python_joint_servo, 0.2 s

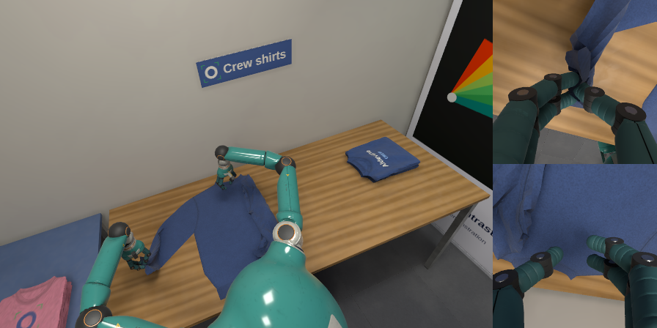R joints 117 88 -75 88 99 -93 -48, 563 -392 154, 11 -2 -99, 26 97 0, 25, tips 0 -21 145, 12 20 147, -12 21 147. L joints 136 61 -92 85 -68 90 -54, 565 155 164, 1 0 -100, -27 -96 -1, 0, tips 0 7 146, 12 -4 147, -12 -4 146. Torso joints 362. Base. Camera -217 260 1185, 51 -54 -67, -79 -61 -11
right.servo_j([2.037, 1.541, -1.310, 1.537, 1.731, -1.620, -0.836])
right.gripper.move(0.025)
right.move_thumb(0.000, -0.021, 0.145)
right.move_index(0.012, 0.020, 0.147)
right.move_middle(-0.012, 0.021, 0.147)
left.servo_j([2.368, 1.062, -1.605, 1.492, -1.194, 1.565, -0.940])
left.gripper.move(0.000)
left.move_thumb(0.000, 0.007, 0.146)
left.move_index(0.012, -0.004, 0.147)
left.move_middle(-0.012, -0.004, 0.146)
torso.move(0.362)
base.move(0.000, 0.000, 0.000)

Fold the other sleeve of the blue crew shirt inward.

right.move_thumb(0.000, -0.022, 0.145)
right.move_index(0.012, 0.020, 0.146)
left.servo_j([2.404, 1.048, -1.570, 1.526, -1.162, 1.605, -0.967])
left.move_thumb(0.000, -0.025, 0.123)
left.move_index(0.012, 0.023, 0.131)
left.move_middle(-0.012, 0.020, 0.132)
